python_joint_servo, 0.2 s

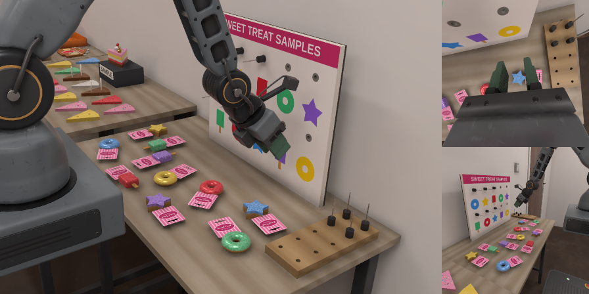R joints 5 33 125 4 -16 -8, 536 -46 155, 62 -8 -78, -5 -100 6, 32. Torso joints 541. Camera -63 -700 571, 52 73 -43, 82 -57 3
arm.servo_j([0.089, 0.573, 2.177, 0.077, -0.280, -0.145])
arm.gripper.move(0.032)
torso.move(0.541)

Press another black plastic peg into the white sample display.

arm.servo_j([0.163, 0.603, 2.026, 0.071, 0.002, -0.208])
